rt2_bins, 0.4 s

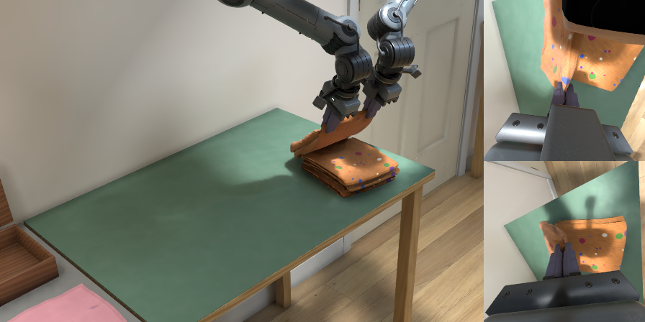R 272 -67 170, 42 0 -91, -91 0 -42, 6. L 273 67 169, 42 0 -91, -91 0 -42, 7. Base. Camera -984 1096 973, 75 -45 -49, -54 -84 -5

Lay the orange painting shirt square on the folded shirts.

0 111 128 116 127 112 128 244 111 128 116 128 112 128 243 128 128 128
